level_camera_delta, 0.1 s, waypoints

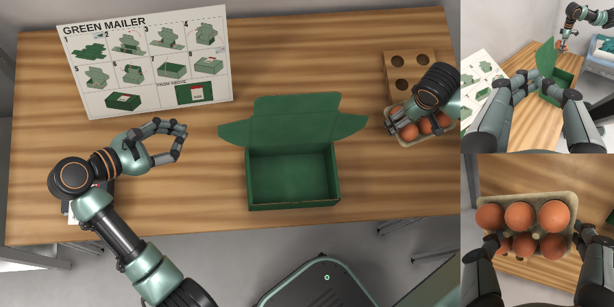R 464 1162 442, 14 99 5, -92 15 -37, 110, tips 0 -64 147, 12 63 148, -12 63 148. L -103 929 320, 77 41 50, 54 0 -84, 0, tips 0 4 145, 12 -5 146, -12 -4 146. Base. Camera 1322, 0 96 29, 100 0 0

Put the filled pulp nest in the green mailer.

R499498499500500499485t500516502i500487502m500487502 L499500499500500500500t500499500i500500499m500501500 B437613482
